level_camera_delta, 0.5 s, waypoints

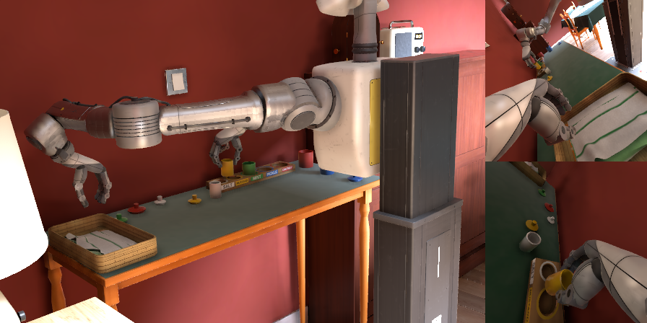R -79 504 2012, -4 98 21, -98 0 -18, 37, tips 14 22 134, 25 76 135, 7 77 135, -11 47 60. L -431 469 1514, 0 100 0, -75 0 -66, 31, tips 15 -27 134, 25 -75 135, 6 -75 135, -11 -76 132. Base. Camera 596, -1 24 97, 100 4 0

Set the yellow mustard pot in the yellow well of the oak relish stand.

R525508521500506500485t499518496i499492498m500491497r500500500 L500500500500500500501t500500500i500501500m500501500r500501500 B500500500
